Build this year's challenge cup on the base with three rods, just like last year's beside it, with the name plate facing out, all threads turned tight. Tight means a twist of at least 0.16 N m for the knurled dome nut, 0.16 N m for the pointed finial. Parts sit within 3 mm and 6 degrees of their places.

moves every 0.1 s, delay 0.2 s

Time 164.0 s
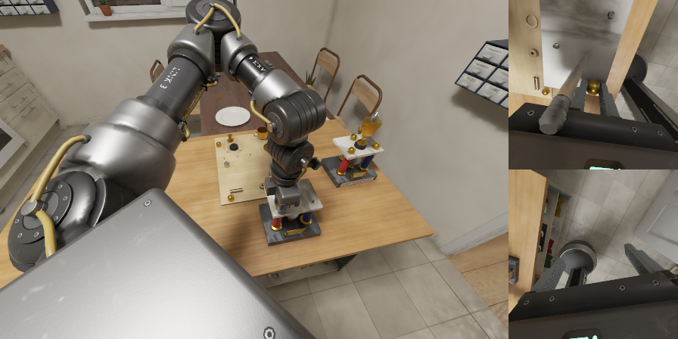C548 R644597263500600500576500435110e637511204 L518623324500600500489500401022e480529364 E541548

L500500500500440500500
L500500500500433500500
L500500499500433500500e500498500
L500500500500432500500
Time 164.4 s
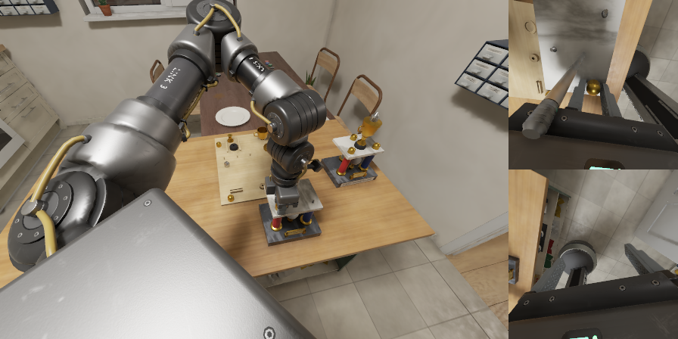C548 R644597263500600500576500435110e637511204 L518623324500600500533500406027e480529364 E541548

L500500500500433500500
L499500500500441500489
L499500500500482500500e500497499
L500500500500529500500
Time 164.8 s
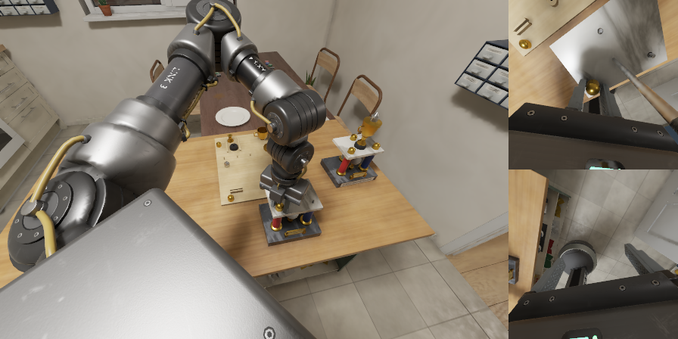C548 R644597263500600500576500435110e637511204 L518623324500600500594500467027e480529364 E541548

L500500500500559500500
L500500500500567500500
L500500500500568500500e501501500
L500500500500568500500
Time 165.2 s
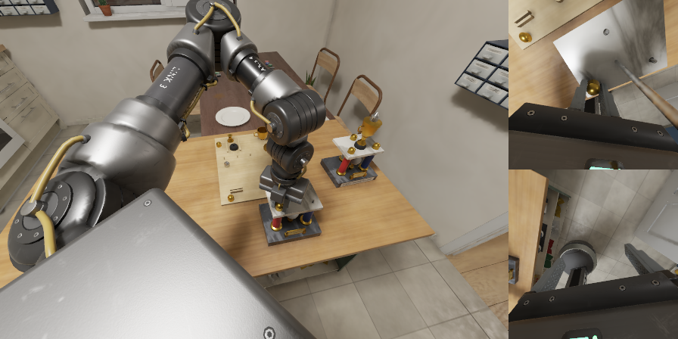C548 R644597263500600500576500435110e637511204 L518623324500600500577500436023e480529364 E541548

L500500500500567500500
L500500500500559500510
L500500500500518500505e500500500
L500500500500471500500
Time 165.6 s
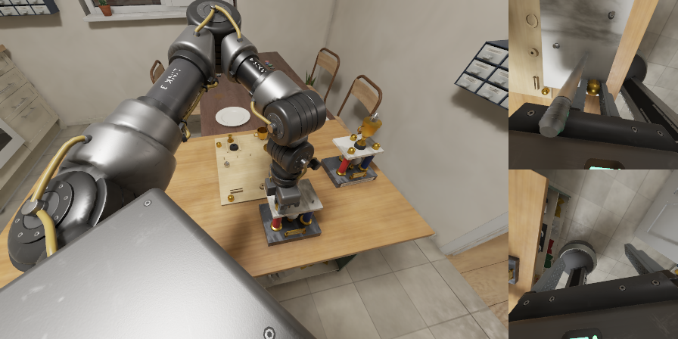C548 R644597263500600500576500435110e637512204 L518623324500600500498500400023e480530364 E541548

L500500500500441500500e500496499
L500500499500433500500
L500500500500432500500
L499500500500432500500e500498499
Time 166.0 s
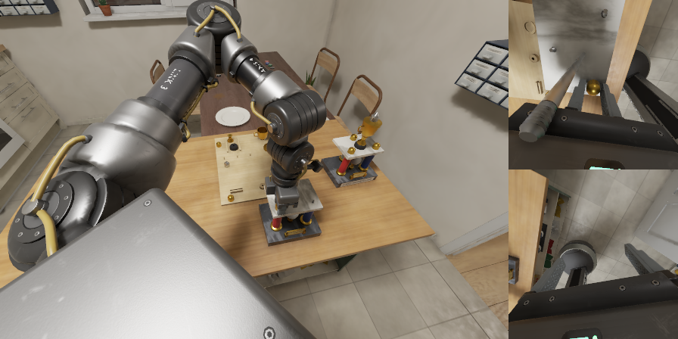C548 R644597263500600500576500435110e637512204 L518623324500600500543500410028e480529364 E541548

L500500500500433500500
L500500500500436500500
L500500499500457500500
L500500500500480500500
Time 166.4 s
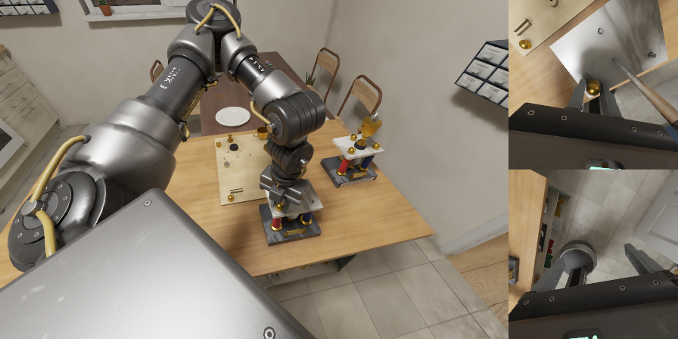C548 R644597263500600500576500435110e637512204 L518623324500600500594500466028e480529364 E541548

hold
hold
hold
L499500500500525500489e501497498
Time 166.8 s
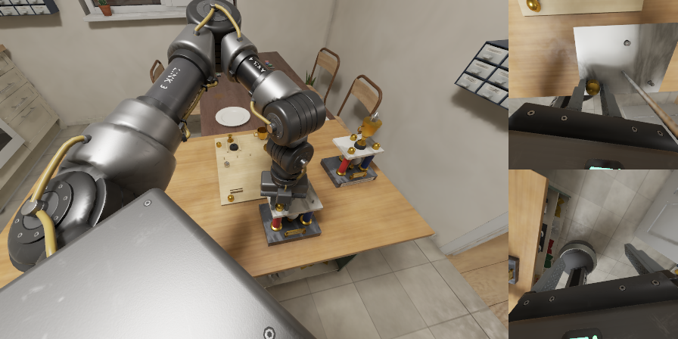C548 R644597263500600500576500435110e637512204 L518623324500600500600500493028e480529364 E541548

L499500500500550500500
L499499500500566500500
L500499500500567500500
L500499500500568500500e500499500
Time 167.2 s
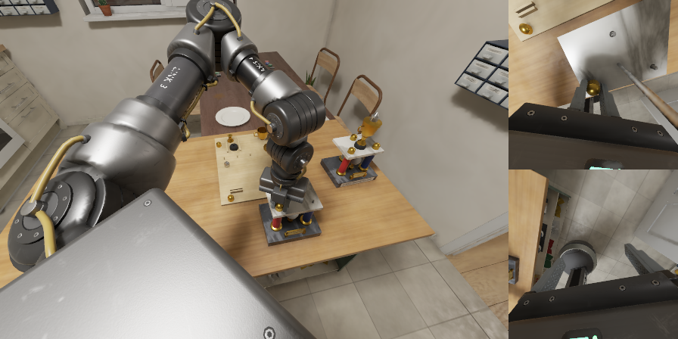C548 R644597263500600500576500435110e636511204 L518623324500600500576500436023e480529364 E541548

L500499500500567500500
L500499500500568500500
L500499500500559499510
L500499500500517499505
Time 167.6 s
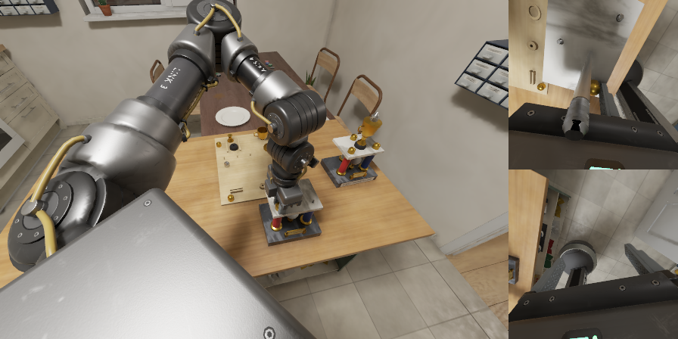C548 R644597263500600500576500435110e637511204 L518623324500600500508500400023e480529364 E541548

L500499500500471500500e500497499
L499499500500441500500
L500500499500434500500
L500500499500433500500e501497499
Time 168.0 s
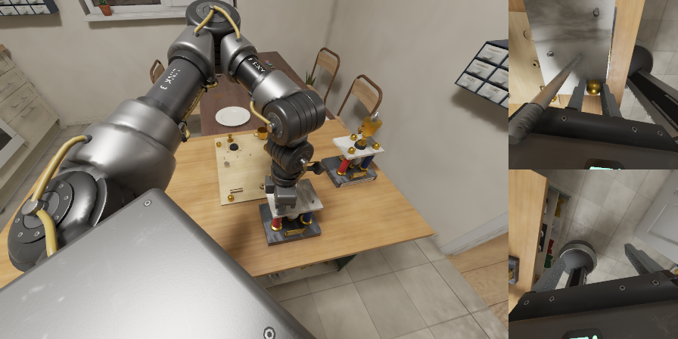C548 R644597263500600500576500435110e637511204 L518623324500600500522500403028e480529364 E541548

L500500500500433500500
L500500500500432500500
L499500500500440500489
L499500500500481501500e502498499
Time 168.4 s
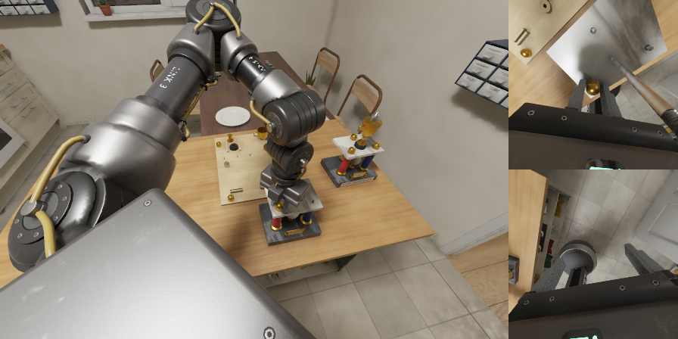C548 R644597263500600500576500435110e637511204 L518623324500600500590500456028e480529364 E541548

L500500500500529501500
L500500500500560500500
L500500500500568500500e499502501
L500500500500568500500
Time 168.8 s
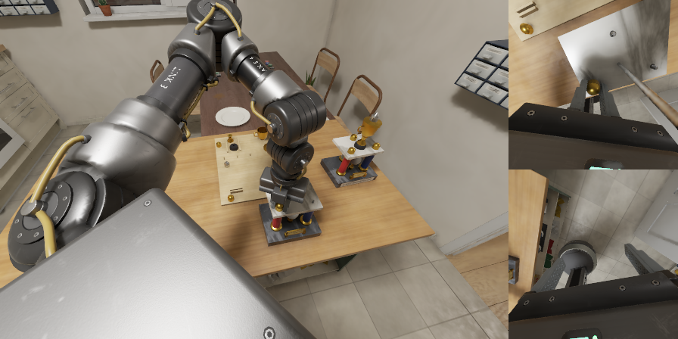C548 R644597263500600500576500435110e637511204 L518623324500600500583500445023e480529364 E541548

L500500500500567500500e500500500
L500500500500567500500
L500500500500560500510
L500500500500518500504
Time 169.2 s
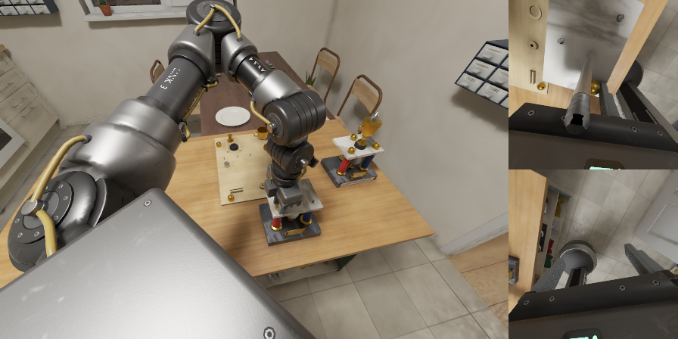C548 R644597263500600500576500435110e637511204 L518623324500600500498500400023e480529364 E541548

L500500500500471500500e501498499
L500500500500440500500
L500500500500433500500
L500500499500432500500e501497499
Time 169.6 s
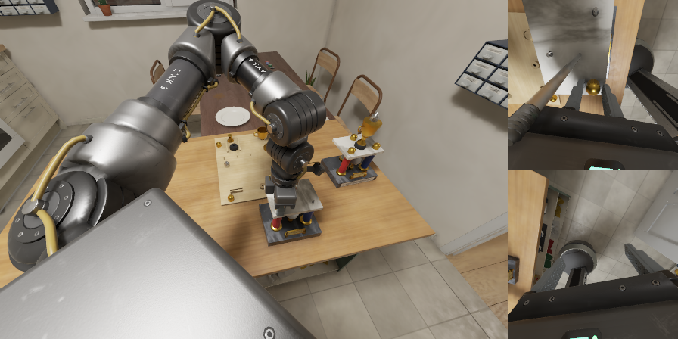C548 R644597263500600500576500435110e637512204 L518624324500600500521500402027e480529364 E541548

L500500500500433500500
L500499500500432500500
L499500500500440500490e500498499
L499500500500483500500
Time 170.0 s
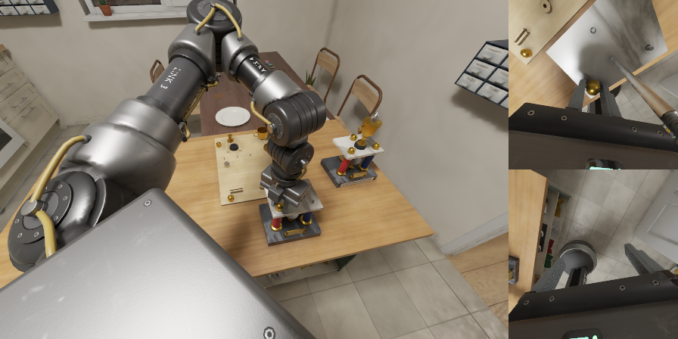C548 R644597263500600500576500435110e637512204 L518623324500600500594500467027e480529364 E541548

L500500500500529500500
L500500500500559500500
L500500500500567500500e501501500
L500500500500568500500
